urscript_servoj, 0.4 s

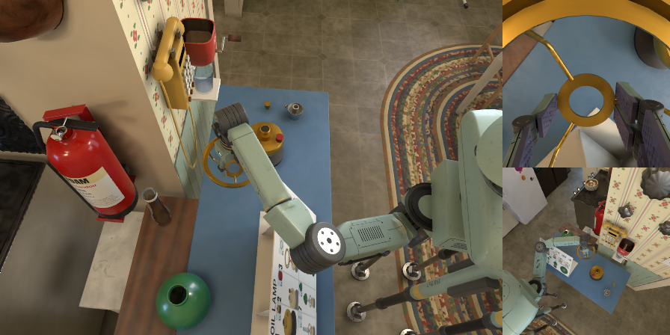R joints -40 115 83 87 65 95 -10, 757 -76 213, 2 -4 -100, -64 -77 1, 61. Torso joints 602. Base. Camera 592 438 1153, 10 -48 -87, -98 -22 0
servoj([-0.6995, 1.9995, 1.4429, 1.5101, 1.1405, 1.6667, -0.1731])
rq_move(125)
set_torso([0.602])
set_base([0.000, 0.000, 0.0000])

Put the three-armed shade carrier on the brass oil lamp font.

servoj([-0.7009, 1.9991, 1.4420, 1.5100, 1.1399, 1.6667, -0.1723])
rq_move(149)
set_base([0.001, -0.066, -0.0861])
